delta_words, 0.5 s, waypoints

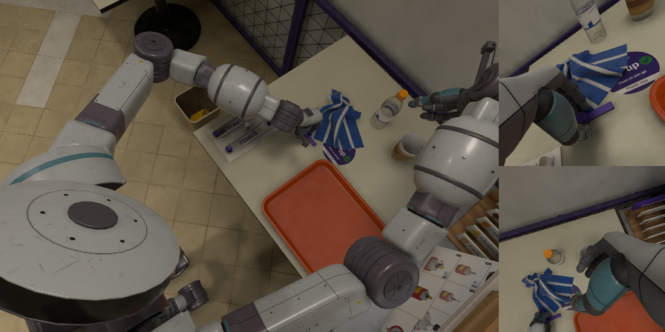R 507 775 452, -54 78 33, 82 57 -2, 46, tips 21 25 153, 34 91 155, 9 91 154. L 250 1108 537, 0 100 0, -77 0 -63, 29, tips 21 -32 154, 33 -81 155, 9 -81 155. Base. Camera 1884, 3 94 33, 100 -3 0

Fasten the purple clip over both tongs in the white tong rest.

R near 1 tipaway 0 close 1t500500500i500500500m500500500 L up 10 tipnear 1 cw 1 close 27t500492500i500510500m500510500 B501500500
